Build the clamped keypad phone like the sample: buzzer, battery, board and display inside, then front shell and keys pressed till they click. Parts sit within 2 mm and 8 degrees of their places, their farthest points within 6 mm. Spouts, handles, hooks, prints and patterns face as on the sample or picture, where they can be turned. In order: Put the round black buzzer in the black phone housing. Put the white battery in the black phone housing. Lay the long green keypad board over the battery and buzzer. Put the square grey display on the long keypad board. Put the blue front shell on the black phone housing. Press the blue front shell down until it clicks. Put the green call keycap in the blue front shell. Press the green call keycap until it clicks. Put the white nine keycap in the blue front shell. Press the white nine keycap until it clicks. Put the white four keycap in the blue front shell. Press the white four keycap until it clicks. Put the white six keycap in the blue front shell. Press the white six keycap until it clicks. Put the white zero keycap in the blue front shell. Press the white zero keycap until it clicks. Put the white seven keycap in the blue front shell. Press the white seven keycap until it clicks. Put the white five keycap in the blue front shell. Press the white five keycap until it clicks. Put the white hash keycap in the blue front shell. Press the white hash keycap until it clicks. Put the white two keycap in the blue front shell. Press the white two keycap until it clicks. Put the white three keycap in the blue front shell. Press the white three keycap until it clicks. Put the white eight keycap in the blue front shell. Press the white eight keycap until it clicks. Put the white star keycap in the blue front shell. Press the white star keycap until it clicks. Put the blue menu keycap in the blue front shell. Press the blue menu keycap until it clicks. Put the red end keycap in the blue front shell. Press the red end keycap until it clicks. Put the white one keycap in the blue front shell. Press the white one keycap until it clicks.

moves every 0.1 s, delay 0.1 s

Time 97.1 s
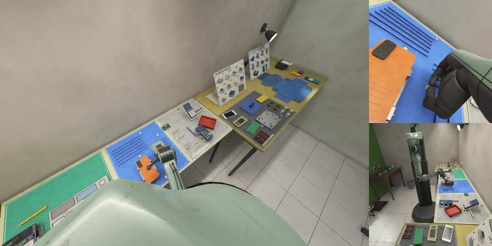C552 R461693338500600501446499584000t522543629i525567631m508552577r487550569e508666238 E540552

R541493520
R545494521
R545495522m500501499r500501499
R546495522
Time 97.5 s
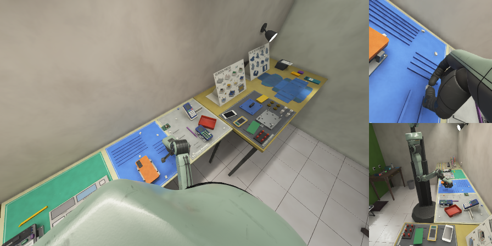C552 R478691346499600500446499584000t522543629i525567631m508553576r487551567e507666244 E540552

R546494522
R547494522
R546493523
R546494522
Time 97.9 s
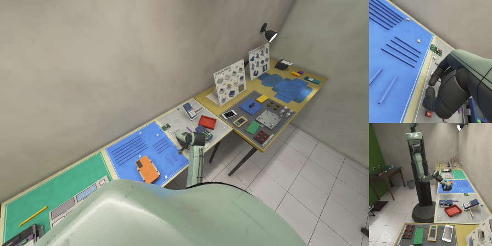C552 R499688356499600500446499584000t522543629i525567631m508554575r487551567e509665255 E540552

R546494522
R546494522
R546494522500499499500
R544495521
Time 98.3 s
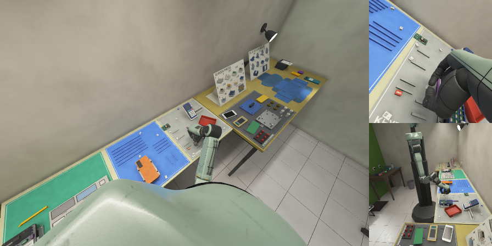C552 R519686366499600500445499584000t522543629i525567631m508554575r487551567e516662268 E540552

R540497519
R532503515
R525508511
R516509508
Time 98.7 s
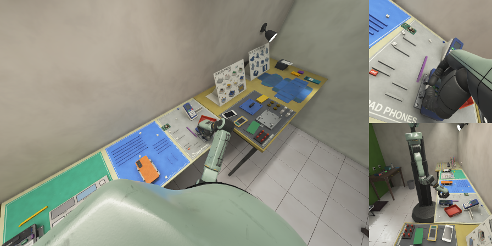C552 R534687373500600500445500584000t522543629i525567631m508554575r487551567e522658276 E540552

R508507504
R503503502
hold
R500500500
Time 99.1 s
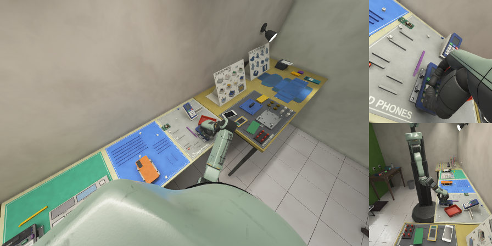C552 R536688374500600500445500584000t522543629i525567631m508554575r487551567e523658277 E540552

hold
hold
R499501500501500497500
R498503499503500495500
R498503499
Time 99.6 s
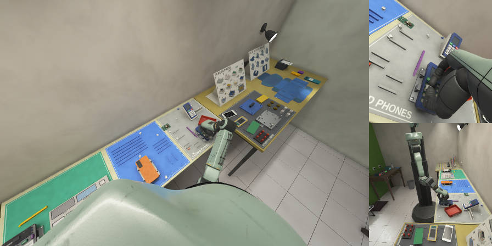C552 R536689374503600502445500584000t522543629i525567631m508554575r487551567e522659275 E540552

R499503499
R501503500
R501504500
hold
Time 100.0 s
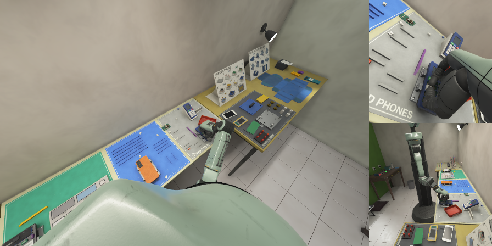C552 R536690374504600503445500584000t522543629i525567631m508554575r487551567e522659275 E540552

hold
hold
Rt500503499i500497499
Rt500499500i500499500
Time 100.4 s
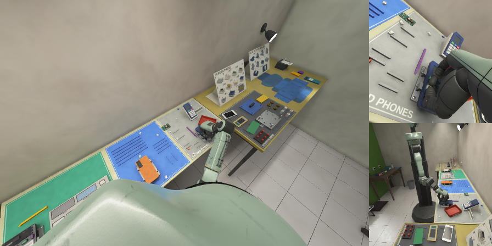C552 R536691374504600503445500584000t522543629i525567631m508554575r487551567e522659275 E540552

Ri500501500
hold
Rt500498500i500502500
Rt500497500i499505500m500499506r500498505
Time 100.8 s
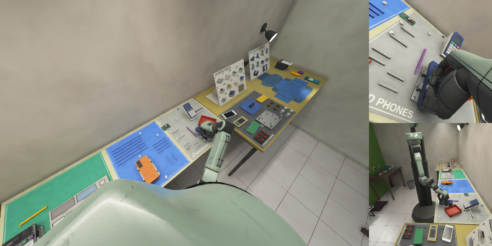C552 R536691374504600503445500584000t522542629i524568631m508554575r487551567e522659275 E540552

Rt500498500m500499507r500497507
Rm500500507r500498509
Rm500500507
Ri500501500m500500503
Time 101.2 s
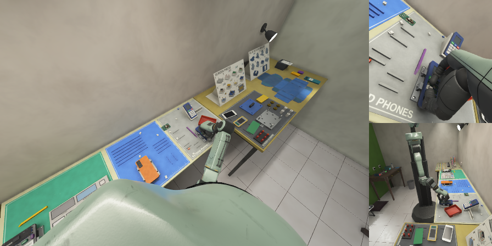C552 R536691374504600503445500584004t522540629i524572631m508553584r487548576e522659275 E540552

R500499500501500501500m500500502
R500496501502500502500m500500501
R498496503503500505500i500501500
R496498507504500508500m500500502r500500501
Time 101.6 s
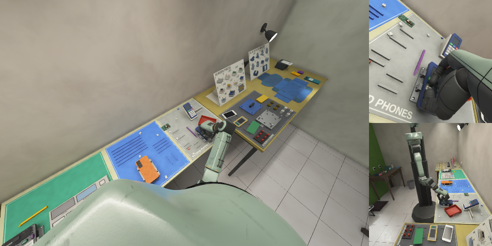C552 R535690375500600506445495584004t522540629i524573631m508553586r487549577e522659274 E540552

R496501508504500507500m500500502r500500502
R499505504i500499500m500500502
R500512500m500500502
R499520499r500500501
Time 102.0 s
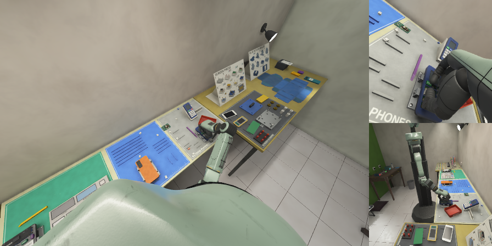C552 R535691377494599509446489583002t522541627i524573631m508553589r487549579e523659274 E540552

R499522500
R499522500
Rt500498505
hold
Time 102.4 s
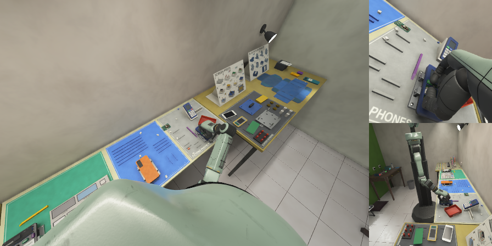C551 R535692379494599510446488583003t522541625i524573629m508553589r487549580e523659276 E540552

Rt500498507i500500503
R499518499
R499514499t499497507i499499503
R498506500t499496507
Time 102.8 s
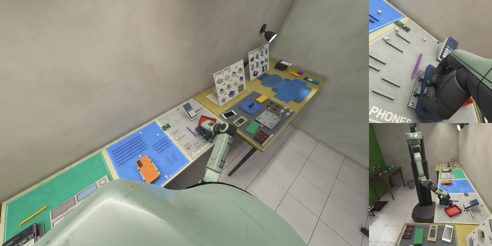C552 R535691378494599510446489583002t522542627i524573630m508553589r487549580e523659275 E540552

R497495500t499495507
R490487497500497500500t500493505i500501501
R478481492500493500500t500494503i500501499
R466484488499489500500t500500497
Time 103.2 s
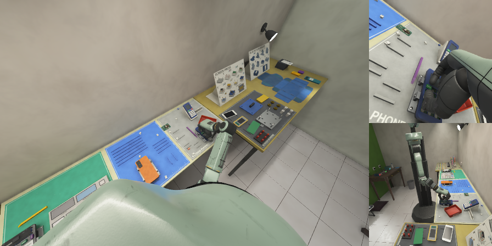C552 R529686375494599509442490581008t522536633i524573632m508553589r487549580e522659274 E540552

R456494486499486499500t500503496
R452502485499485499500
R451504484499485500500
R451504484499485500500t500501499
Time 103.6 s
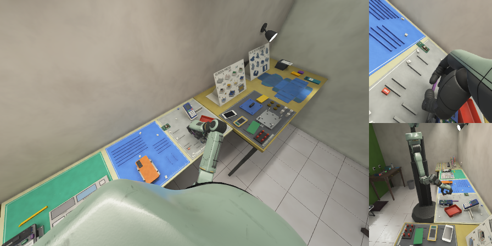C552 R509685369494600506426491566005t522539630i524573631m508553589r487549580e516661271 E540552

R451504483499484499500
R451504483499484499500
R451504484499484500500
R450504484499485500500
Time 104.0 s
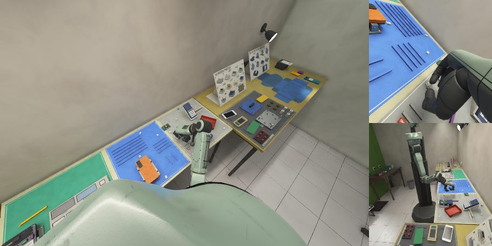C552 R485687360495600503410494544005t522539629i524573631m508553589r487549580e510662270 E540552

R450504484499485499500
R451503484499484499500
R451503484499484500500
R451504484499485500500
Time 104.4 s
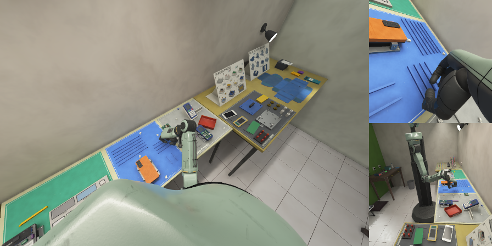C552 R463688353497600501402497521005t522539629i524573631m508553589r487549580e505662270 E540552

R451504484499485499500
R450504484500485499500
R450503484500485500500
R452504484500485500500
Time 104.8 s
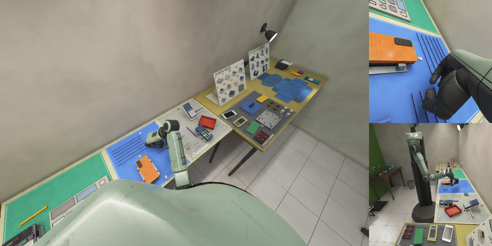C552 R444690346499600501400499501005t522539629i524573631m508553589r487549580e498660273 E540552

R455504485500486500500
R461506488500488500500
R469509490500490500500
R478510493500493500500
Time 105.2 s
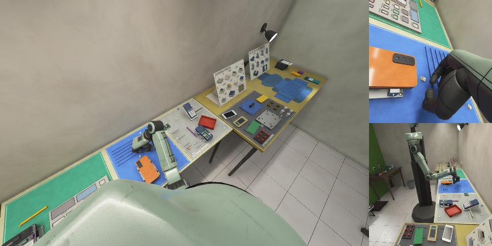C552 R427693340500600501402501482005t522539629i524573631m508553589r487549580e491658276 E540552

R488509496
R495506499500499501500
R498502500500499501500
R500500500
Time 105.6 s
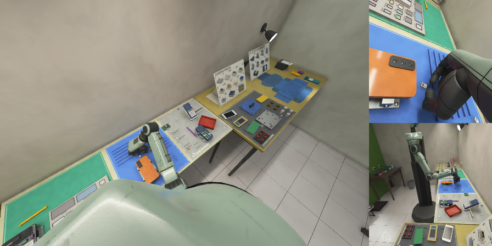C552 R423696339500600500402500479005t522539629i524573631m508553589r487549580e489658276 E540552

hold
hold
R499503497
R498505495
R497506494
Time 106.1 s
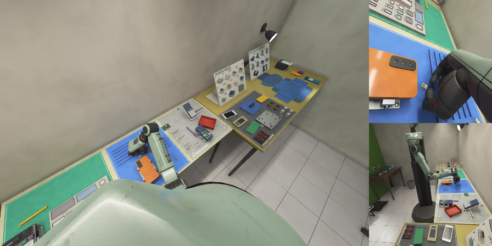C552 R422697338500600501402500479005t522539629i524573631m508553589r487549580e490658275 E540552

R498506494500501500500
R499506496
R500505499
hold
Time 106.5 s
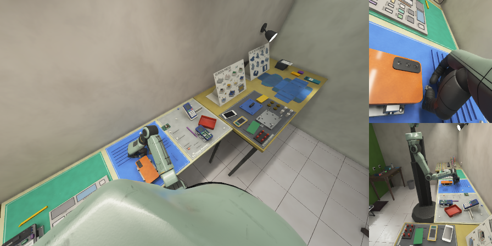C552 R422699337500600500402500479005t522539629i524573631m508553589r487549580e490659273 E540552

hold
Rt500501500i500499500
R500500500t501501499i501497499m500500499
Rt500501500i500498500m499500500
Rt500504500i500496500
Ri500495500m500500501
Rt500504500i501495500
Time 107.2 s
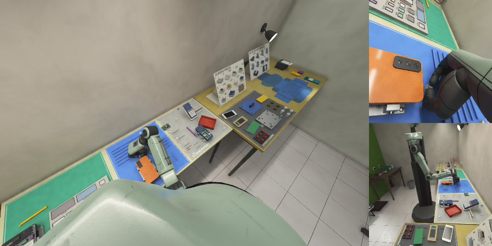C552 R422699337500600500402500479000t522543629i524569631m508552589r487549580e490659273 E540552

Rt500504500i501495500
Rt500500499i500499499
Rt500502498i500497497m500500498r500500498
Rt501504497i501496496m500499496r500500496
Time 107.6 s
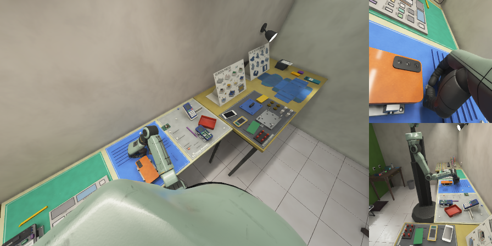C552 R422699337500600500402500479000t522543629i525567631m508553590r487549580e490659273 E540552

Rt501504498i501496498
Rt501505498m500500496r500500496
Rm500500496r500500497
R500497500m500500496r500500497
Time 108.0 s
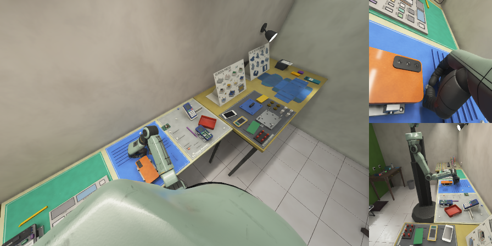C552 R422699337500600500402500479000t522543629i525567631m508552585r487549575e490659273 E540552

R501493500m500500496r500501497
R505490501500501500500
R510489503500503500500m500500496r500501497
R517487506500505500500
